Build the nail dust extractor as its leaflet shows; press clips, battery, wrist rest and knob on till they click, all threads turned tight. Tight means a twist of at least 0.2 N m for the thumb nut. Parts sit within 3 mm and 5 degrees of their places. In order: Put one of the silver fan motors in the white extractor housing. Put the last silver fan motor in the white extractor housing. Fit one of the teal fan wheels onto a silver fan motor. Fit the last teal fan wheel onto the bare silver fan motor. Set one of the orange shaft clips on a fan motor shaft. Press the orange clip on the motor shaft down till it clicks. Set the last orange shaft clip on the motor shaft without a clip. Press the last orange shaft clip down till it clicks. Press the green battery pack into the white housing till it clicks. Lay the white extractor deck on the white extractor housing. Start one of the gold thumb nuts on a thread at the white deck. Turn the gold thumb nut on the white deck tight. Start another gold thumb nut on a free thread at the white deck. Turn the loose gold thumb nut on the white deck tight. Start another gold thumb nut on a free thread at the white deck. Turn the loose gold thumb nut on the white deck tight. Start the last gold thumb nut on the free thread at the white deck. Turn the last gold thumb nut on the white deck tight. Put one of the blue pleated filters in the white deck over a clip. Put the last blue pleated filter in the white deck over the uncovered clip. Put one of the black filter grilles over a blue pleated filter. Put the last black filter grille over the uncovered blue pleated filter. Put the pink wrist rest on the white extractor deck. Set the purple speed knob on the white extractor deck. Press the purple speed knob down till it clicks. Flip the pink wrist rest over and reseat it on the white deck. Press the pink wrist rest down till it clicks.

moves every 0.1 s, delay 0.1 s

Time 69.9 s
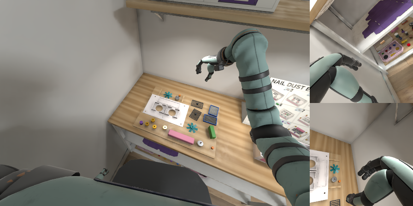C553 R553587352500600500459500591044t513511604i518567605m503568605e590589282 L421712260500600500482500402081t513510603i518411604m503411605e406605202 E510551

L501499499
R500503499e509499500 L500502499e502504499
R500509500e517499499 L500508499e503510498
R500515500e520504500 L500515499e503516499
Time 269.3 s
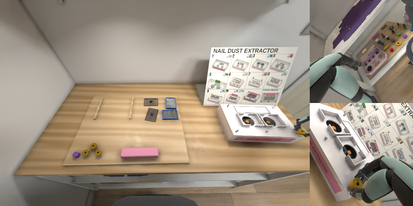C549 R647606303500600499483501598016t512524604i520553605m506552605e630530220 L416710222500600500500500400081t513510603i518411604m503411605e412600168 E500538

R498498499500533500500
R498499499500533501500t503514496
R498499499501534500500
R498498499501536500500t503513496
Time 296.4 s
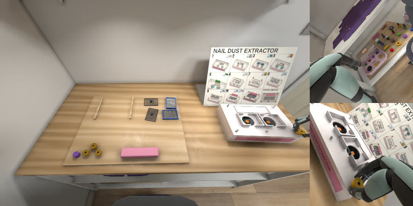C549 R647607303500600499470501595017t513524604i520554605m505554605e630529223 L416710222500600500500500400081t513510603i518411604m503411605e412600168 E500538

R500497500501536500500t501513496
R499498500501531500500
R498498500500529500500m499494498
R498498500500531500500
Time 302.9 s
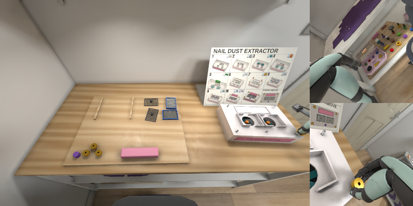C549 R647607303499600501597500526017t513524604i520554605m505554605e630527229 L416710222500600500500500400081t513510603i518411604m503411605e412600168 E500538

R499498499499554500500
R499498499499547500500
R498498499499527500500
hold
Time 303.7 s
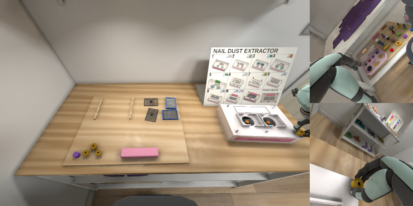C549 R647607303500600500589500454017t513524604i520554605m505554605e629534245 L416710222500600500500500400081t513510603i518411604m503411605e412600168 E500538

R499498498500493500500t500499500i500501500
R499498498500475500500t500498500i500501500m500502500
R499498499500458500500t500498500i500502500m500502500
R499498499501450500500t499496500i500504500m500504500
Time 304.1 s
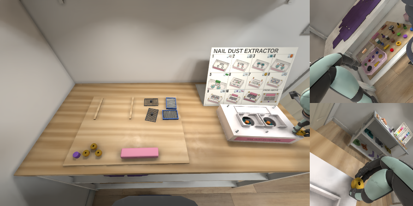C549 R647607303500600500598500479022t513521604i520555605m505556605e630533241 L416710222500600500500500400081t513510603i518411604m503411605e412600168 E500538

R499498499501449500500t500495500i500506500m500505500
R499498499500448500500t500496500m500505500
R499498499500448500500e496487470
R499497499501452500500i500501501
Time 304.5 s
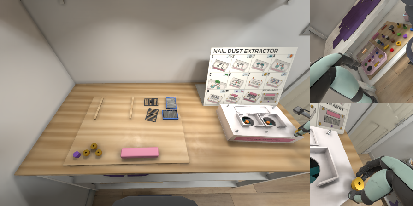C549 R647607303500600499585500553031t513517604i520561605m505561605e630526228 L416710223500600500500500400081t513510603i518411604m503411605e412600169 E500538

R499498499501455501500
R500498499500461501500
R500497499501468500500
R500497500501472500500
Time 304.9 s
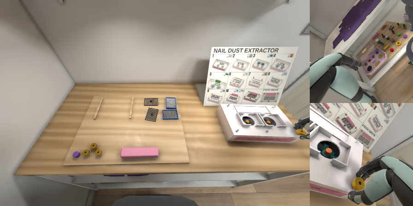C549 R646607302499600499537501593033t513517604i520562606m505562605e628522221 L416709222500600500500500400081t513510603i518411604m503411605e412600168 E500538

R501497500501473499500
R501498500500468499500e505515497
R499499500500462500500
R497498501501465501500
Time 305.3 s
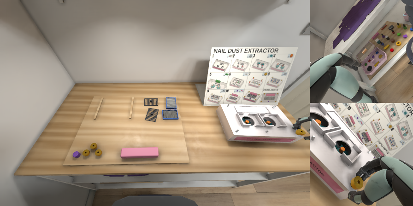C549 R647607302500600499492501600033t513517604i520562606m505562605e629526220 L416710223500600500500500400081t513510603i518411604m503411605e412600168 E500538

R498497501501481500500
hold
R498497499500499500500
hold
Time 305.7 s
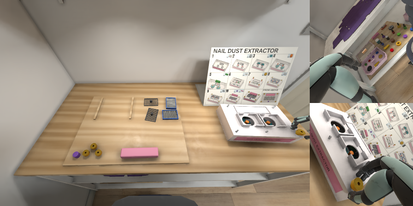C549 R647607303500600500468500595033t513517604i520562606m505562605e630528223 L416710222500600500500500400081t513510603i518411604m503411605e412600168 E500538

hold
Rt500505500i500494500m500496500
Rm500495500
Rt500505500i500493500m500495500
Rt500504500i500493500m500495500
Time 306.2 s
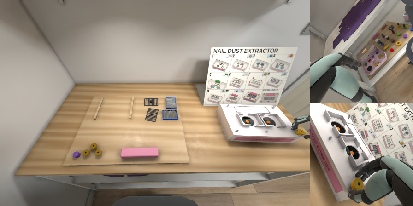C549 R646607303500600500468500595026t513520604i520558606m505559605e630528223 L416710222500600500500500400081t513510603i518411604m503411605e412600168 E500538

Rt500504500i500493500m500495500
Rt500502500i500497499m500495500
Rt500500499i500497499m500499500
Rt500505499i499495499m500498499
Rt501511497i499492498m500496498
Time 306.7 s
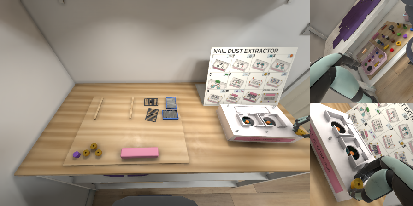C549 R646607303500600500468500595019t513522604i521553606m505554606e630528223 L416710222500600500500500400081t513510603i518411604m503411605e412600168 E500538

R500498499t501515496i498491497m500494497
R500499499500506500500
R500499499499521500500i498491497
R500498498499534500500
R500498498500536500500
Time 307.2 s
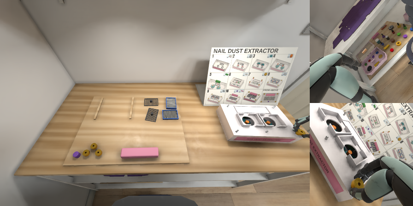C549 R647607303500600499482501598017t513524604i520552606m506554605e630528222 L416710222500600500500500400081t513510603i518411604m503411605e412600168 E500538

R500498499501531500500i498490497m499493498
R499498499501528500500
R499499499500529500500
R499499499500535500500
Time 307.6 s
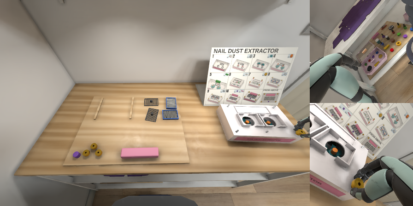C549 R647607303499600499530501596016t512524604i521552606m505555605e629523220 L416710222500600500500500400081t513510603i518411604m503411605e412600168 E500538

R500498499500541499500
R500498499500547499500
R500498498500550499500
R500498498500552499500
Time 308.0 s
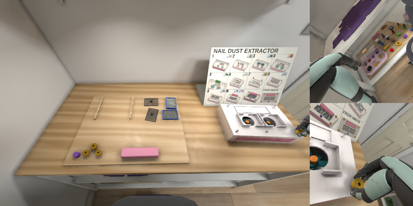C549 R647607303499600500578501562016t512524604i521552606m505554605e629524224 L416710222500600500500500400081t513510603i518411604m503411605e412600168 E500538

R499498498500552500500
R499498498500552500500
R499498498499552500500t503513497
R499498499499538499500
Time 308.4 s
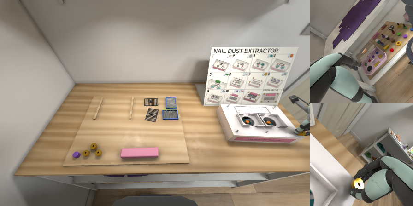C549 R647607303499600501599501488016t511524604i521551606m505554605e630531237 L416710222500600500500500400081t513510603i518411604m503411605e412600168 E500538

R498498499499516499500
Rt506514496i498494498m500492497
hold
Rt506513496
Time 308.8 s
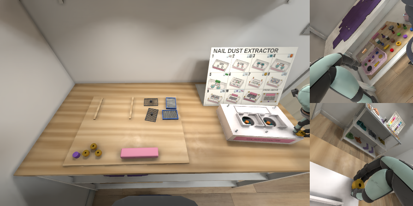C549 R646607302500600500590500456016t510524604i520550605m505555605e629534244 L416710222500600500500500400081t513510603i518411604m503411605e412600168 E500538

Rt503506499i500497499m500496499
R500498500501499500500t500499500i501500500m499500500
R500498500501498500500t500499500i500501500m500501500
R499498499500497500500t500499500i500502500m500502500
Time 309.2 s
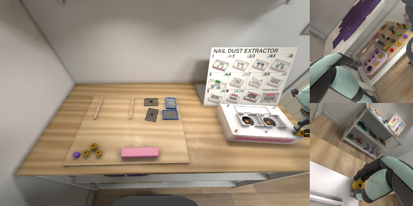C549 R647607303500600500590500457018t510522604i521550606m505555606e630534244 L416710222500600500500500400081t513510603i518411604m503411605e412600168 E500538

R499498499500485500500t500498500i500503500m500502500
R500498499500467500500t500497500i500504500m500504500
R500498498501456500500t501493500i500511500m500506500
R499497498501453500500t502494500m500504500
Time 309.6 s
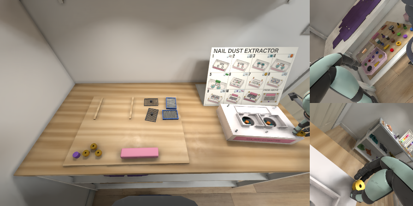C549 R647607303500600500599500490024t510520604i520554606m505559606e630532239 L416710222500600500500500400081t513510603i518411604m503411605e412600168 E500538

R499497499500453500500t502496500i500506500
R499498500500453500500t502500500
R500498499501453500500e496488474
R499498499501453501500
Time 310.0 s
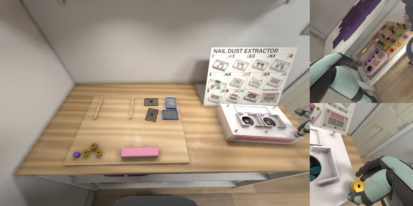C549 R647607303500600499582500557034t512515604i520562606m505562606e629525227 L416710222500600500500500400081t513510603i518411604m503411605e412600168 E500538

R499498499501458501500
R500498499501467500500
R500498499501472500500
R501498499500473500500
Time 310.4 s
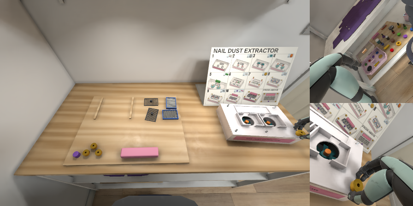C549 R646607303499600499537501593033t512516604i520562606m505562606e628522221 L416710222500600500500500400081t513510603i518411604m503411605e412600168 E500538

R501497500500473499500e504511496
R500498500501471500500
R498498500501471500500
R498498500501481500500
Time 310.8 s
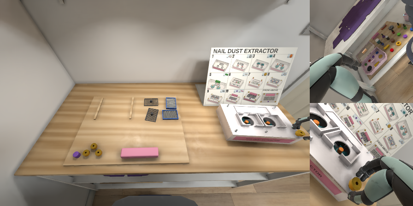C549 R647607303500600500496500600033t513516604i520562606m505562606e629526220 L416710223500600500500500400081t513510603i518411604m503411605e412600169 E500538

R498497500500493500500
hold
hold
hold
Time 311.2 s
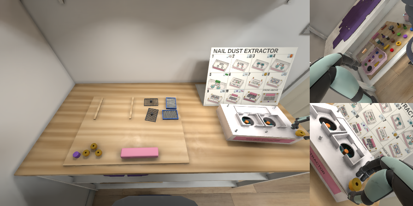C549 R647607303500600500485500599033t513516604i520562606m505562606e630527221 L416710222500600500500500400081t513510603i518411604m503411605e412600169 E500538

R498499498
R497499497
hold
hold
hold
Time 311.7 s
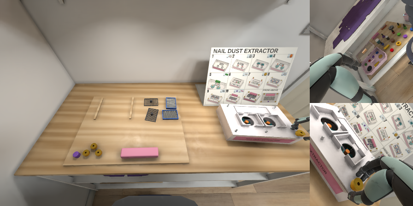C549 R646607302500600500485500599033t513516604i520562606m505562606e630527221 L416710223500600500500500400081t513510603i518411604m503411605e412600169 E500538

R499498499t500505500i500494500m500494500
hold
Rt500505500i499493500m500494500
Rt500504500i499493499m500494499
Rt500504500i500493499m500494499
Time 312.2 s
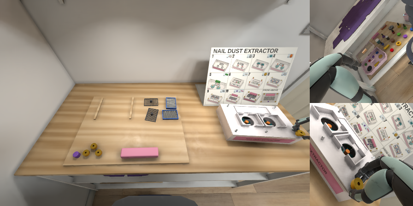C549 R646607302500600500485500599022t513521604i520555606m505556606e630527220 L416710223500600500500500400081t513510603i518411604m503411605e412600169 E500538

Rt500502500i500499500m500494500
Rt501506499i499496499m500498499
Rt502518494i498491497m500493496
Rt503528489i498486495m500488494
Rt502522492i498488496m500490495
R499497499500507500500i498487496m499489496
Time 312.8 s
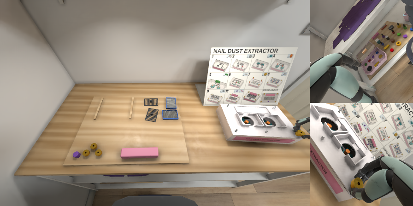C549 R646607302500600500485500599016t512524604i520553605m506552605e630527220 L416710222500600500500500400081t513510603i518411604m503411605e412600169 E500538

R499498499500519500500
R499498499500526499500
R499498499500528500500
R498498499500528501500t504523491i497485494m500488494
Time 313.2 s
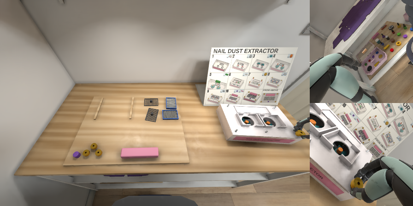C549 R646607302500600500514500599016t511524604i520553606m505552605e629524219 L416710222500600500500500400081t513510603i518411604m503411605e412600168 E500538

R498498499500527500500t505526489i497484493m500487493
R498498499500527500500t507529487i497483493m500485492
R498498499500533500500
R499498499500542500500t508529487
